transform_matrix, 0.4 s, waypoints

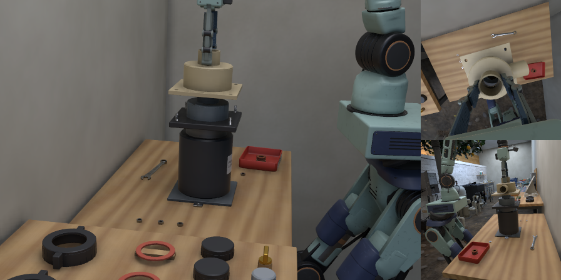R 462 -54 379, 1 0 -100, -17 -99 0, 56. Camera 507 1360 571, -4 -96 -28, -100 3 4
matrix: 0.986 -0.168 0.007 0.462 -0.168 -0.986 0.002 -0.054 0.006 -0.003 -1.000 0.379; gripper: 0.056

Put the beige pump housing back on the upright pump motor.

matrix: 0.987 -0.161 0.003 0.459 -0.161 -0.987 -0.004 -0.058 0.003 0.004 -1.000 0.337; gripper: 0.047
